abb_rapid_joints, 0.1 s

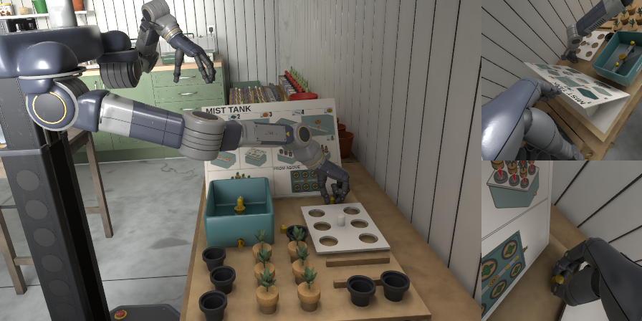R joints -2 73 -92 33 59 -43 39, 701 3 29, 0 0 -100, 99 17 0, 9, tips 15 34 125, 24 57 126, 6 58 126, -10 41 65, -21 39 59. L joints 87 94 -36 130 114 -93 29, 300 227 360, 0 0 -100, -92 40 0, 96, tips 15 12 123, 21 -106 124, 4 -106 125, -13 -107 122, -28 -104 102. Torso joints 562. Base. Camera 477 -1002 560, -3 93 -37, 100 1 -6
T_ROB_R: MoveAbsJ [-2.0,72.9,-92.3,33.1,59.2,-42.8,39.2], vmax, fine, tool0;
T_ROB_R: g_MoveTo 8.8;
T_ROB_R: Set_thumb [14.8,33.7,124.8];
T_ROB_R: Set_index [23.9,57.1,125.9];
T_ROB_R: Set_middle [6.5,57.8,125.6];
T_ROB_R: Set_ring [-9.5,40.6,65.3];
T_ROB_R: Set_little [-21.4,39.1,58.9];
T_ROB_L: MoveAbsJ [87.3,94.1,-35.8,130.0,113.7,-93.4,29.1], vmax, fine, tool0;
T_ROB_L: g_MoveTo 96.0;
T_ROB_L: Set_thumb [15.0,12.0,123.1];
T_ROB_L: Set_index [21.1,-105.7,124.2];
T_ROB_L: Set_middle [4.0,-106.2,125.3];
T_ROB_L: Set_ring [-12.5,-106.9,121.5];
T_ROB_L: Set_little [-28.1,-104.4,102.2];
Set_torso [561.9];
Set_base [0.0,0.0,0.0];

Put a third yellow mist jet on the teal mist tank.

T_ROB_R: MoveAbsJ [-1.4,73.4,-92.2,34.1,59.0,-43.5,39.5], vmax, fine, tool0;
T_ROB_R: g_MoveTo 0.0;
T_ROB_R: Set_thumb [16.8,51.4,119.0];
T_ROB_R: Set_index [22.9,51.1,122.9];
T_ROB_R: Set_middle [5.7,51.7,122.9];
T_ROB_R: Set_ring [-9.6,40.6,63.0];
T_ROB_R: Set_little [-20.4,40.1,56.0];
